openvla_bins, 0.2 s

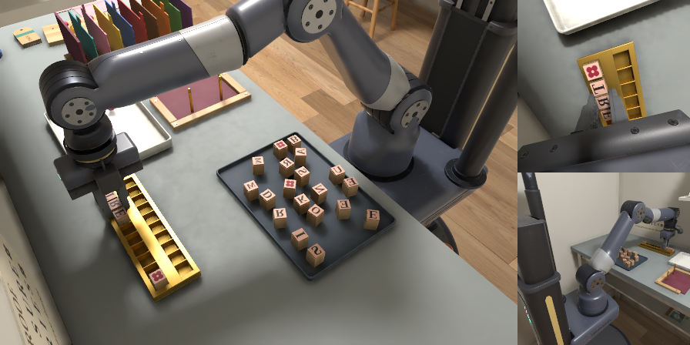R -236 54 712, 0 68 73, 82 -41 39, 19. Base. Camera 1390, 0 -68 -74

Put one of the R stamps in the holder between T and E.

128 128 128 128 128 128 79 128 128 128
